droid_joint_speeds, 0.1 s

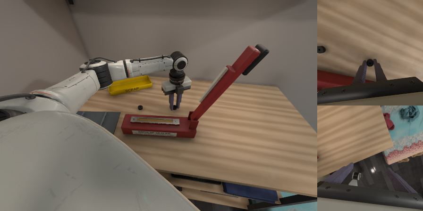R joints 114 46 -102 81 -75 98 -146, 518 -301 246, 0 0 -100, 0 -100 0, 128. L joints 69 44 -72 80 76 -89 93, 541 282 34, 2 -3 -100, 86 -51 3, 26. Torso joints 347. Base. Head 40 46. Camera 132 52 517, 53 45 -72, 64 -77 0

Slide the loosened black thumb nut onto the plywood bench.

[0.00, 0.00, 0.00, 0.00, 0.00, 0.00, 0.00, 0.00, -0.07, 0.00, -0.01, -0.01, -0.05, 0.09, -0.01, 0.70, 0.000, 0.000, 0.000, 0.00, 0.00, 0.00]
